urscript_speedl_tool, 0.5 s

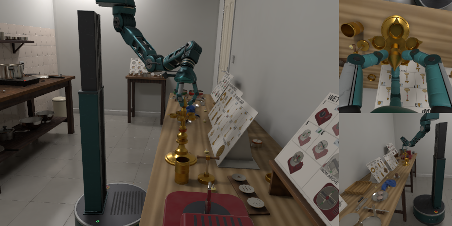R 76 254 1117, 0 100 0, 43 0 90, 31, tips 0 -25 152, 20 11 151, -20 12 152. Base. Camera 535, 1 26 96, 100 -4 0

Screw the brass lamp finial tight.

speedl(in_tool([0.000, -0.002, -0.001, 0.00, -0.01, -1.74]), a=5)
rq_move(192)
set_thumb([0.000, -0.004, 0.000])
set_index([0.006, 0.004, 0.002])
set_middle([-0.008, 0.005, 0.002])
set_base([0.000, 0.000, 0.000])
